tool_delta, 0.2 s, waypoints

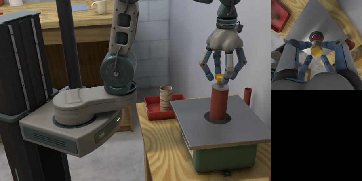R 265 402 907, 0 100 0, 5 0 -100, 49, tips 0 -34 157, 34 0 157, 0 34 157, -34 0 157. Base. Camera 712, -2 44 90, 100 4 0

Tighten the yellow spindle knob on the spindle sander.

R500500500500500447499t500500501i500500500m500500500r500500500 B500500500
